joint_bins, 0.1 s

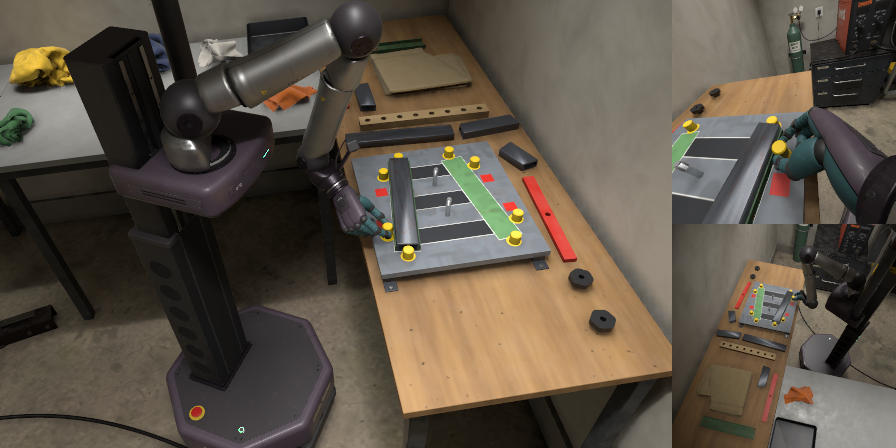R joints -30 70 15 126 59 -77 69, 419 133 909, 70 27 -66, 35 -94 -2, 9, tips 15 30 124, 16 64 125, 7 45 63, -10 43 56, -22 42 51. Torso joints 829. Base. Camera 688 -730 1804, -30 65 -70, 93 37 -6

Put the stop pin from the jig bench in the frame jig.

128 130 127 127 127 128 129 0 128 128 128 128 128 128 128 128 128 128 128 128 128 128 128 128 128 128 128
